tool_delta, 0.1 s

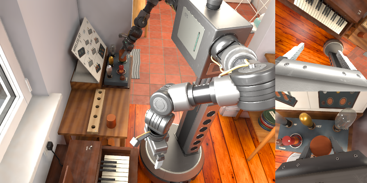R -56 1060 1387, -48 87 -14, -28 -1 96, 55. L 105 774 423, 0 100 0, -28 0 96, 110. Base. Camera 1941, 5 73 69, 100 -6 0

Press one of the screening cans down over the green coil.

R500500500500500500489 L500500500 B500500500
